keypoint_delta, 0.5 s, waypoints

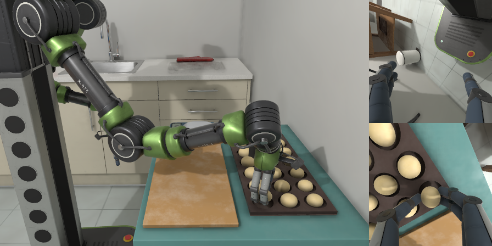R 196 464 645, 0 100 0, -51 0 -86, 31, tips 0 -25 144, 12 23 146, -12 23 146. L -308 638 1162, 20 76 -62, -24 65 72, 126, tips 0 75 145, 12 -74 147, -12 -74 147. Base. Camera 1351, -1 38 93, 100 2 0

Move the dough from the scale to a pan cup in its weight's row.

R500507500493499486508499512t500505499i500495499m500495499 L500500500 B500500500
